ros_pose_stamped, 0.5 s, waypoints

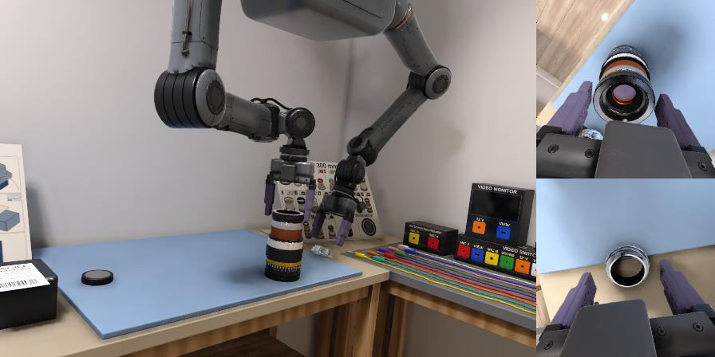R 144 -304 63, 1 37 -93, 100 -1 0, 84. L 67 -50 165, 0 1 -100, 85 52 0, 83. Base. Camera -604 655 334, 73 -68 -10, -68 -73 9
right_pose: {position: {x: 0.1441, y: -0.3041, z: 0.0633}, orientation: {x: -0.698, y: -0.690, z: -0.134, w: 0.132}}
right_gripper: {position: 0.0837}
left_pose: {position: {x: 0.0669, y: -0.0497, z: 0.1652}, orientation: {x: -0.488, y: -0.873, z: -0.003, w: 0.003}}
left_gripper: {position: 0.0830}
base: {forward: 0.0000, left: 0.0000, turn_left: 0.000}

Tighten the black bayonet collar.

right_pose: {position: {x: 0.1443, y: -0.3043, z: 0.0631}, orientation: {x: -0.698, y: -0.691, z: -0.134, w: 0.132}}
left_pose: {position: {x: 0.0671, y: -0.0502, z: 0.1657}, orientation: {x: 0.010, y: -1.000, z: -0.002, w: 0.000}}
base: {forward: 0.0000, left: 0.0001, turn_left: 0.000}
